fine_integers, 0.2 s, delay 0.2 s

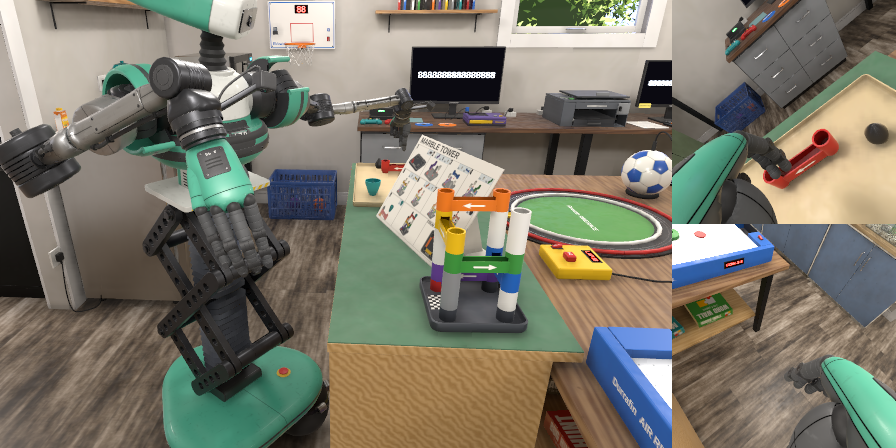R 560 -348 1074, -8 33 -94, 85 -47 -24, 96, tips 15 -12 123, 21 106 124, 4 106 125, -13 107 122, -28 104 102. L 66 867 906, 0 0 -100, 58 -81 0, 57, tips 15 -11 124, 24 -83 126, 7 -83 126, -9 -40 66, -21 -39 60. Base. Camera 1028 -736 1338, -58 71 -38, 77 63 0
56015,-34827,107408,-24396,-13801,-1420,9600,1494,-1205,12306,2111,10565,12424,395,10633,12532,-1255,10669,12162,-2815,10437,10222,6552,86690,90600,29868,9591,2,5715,1537,-1084,12441,2356,-8304,12567,666,-8293,12555,-948,-4035,6551,-2144,-3936,5954,0,0,0

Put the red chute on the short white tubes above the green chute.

56020,-34894,107386,-24393,-13798,-1424,9600,1492,-1200,12307,2112,10562,12425,393,10631,12533,-1256,10666,12164,-2815,10434,10224,6556,86634,90657,29874,9592,6,5709,1534,-1112,12440,2371,-8270,12566,664,-8268,12553,-952,-3974,6473,-2131,-3898,5923,-3981,5605,0
